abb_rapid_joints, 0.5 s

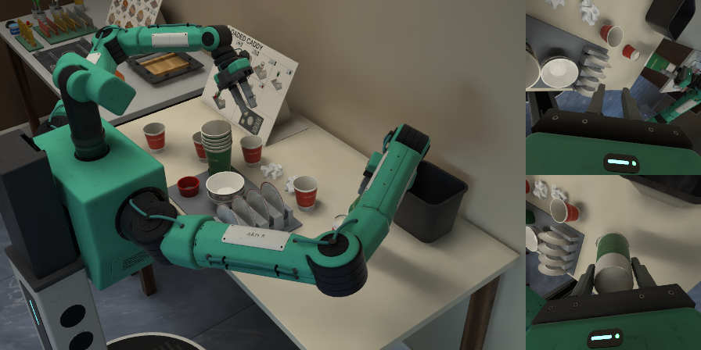R joints 114 67 -104 91 -59 88 -5, 580 -404 215, 0 40 -92, 49 -80 -35, 62. L joints 108 40 -87 105 126 -64 76, 531 30 308, -3 -65 -76, 23 -74 63, 30. Torso joints 533. Camera -393 -1207 1191, 50 64 -59, 77 -64 -5
T_ROB_R: MoveAbsJ [113.5,67.1,-104.3,90.5,-59.3,87.9,-5.4], vmax, fine, tool0;
T_ROB_R: g_MoveTo 61.8;
T_ROB_L: MoveAbsJ [108.1,39.9,-86.7,104.6,125.9,-64.2,76.5], vmax, fine, tool0;
T_ROB_L: g_MoveTo 29.5;
Set_torso [533.1];

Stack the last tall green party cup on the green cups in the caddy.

T_ROB_R: MoveAbsJ [105.6,71.1,-97.1,96.9,-24.3,70.6,7.0], vmax, fine, tool0;
T_ROB_R: g_MoveTo 61.1;
T_ROB_L: MoveAbsJ [88.9,39.5,-70.4,106.2,136.6,-35.5,60.2], vmax, fine, tool0;
